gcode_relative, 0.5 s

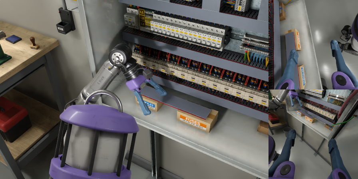R 421 -64 204, 13 96 -24, 99 -15 -3, 100. L 287 468 172, 45 -44 -78, -70 -71 -1, 100. Camera 115 -292 889, 10 76 -64, 98 -19 -7

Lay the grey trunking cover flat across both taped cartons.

T2 G91 G1 X-1.3 Y-1.0 Z0.5
